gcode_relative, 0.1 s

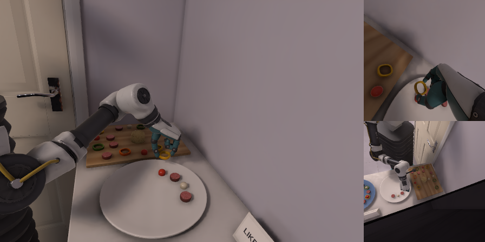R 431 -401 71, 0 0 -100, 77 -64 0, 23, tips 15 20 124, 15 71 125, 7 44 66, -10 42 59, -22 40 53. Base. Camera -52 -700 432, 82 43 -39, 50 -86 11

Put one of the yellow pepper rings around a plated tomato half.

G91 G1 X-6.5 Y-2.6 Z-10.2 A0.0 B-0.2 C0.5 S7.9
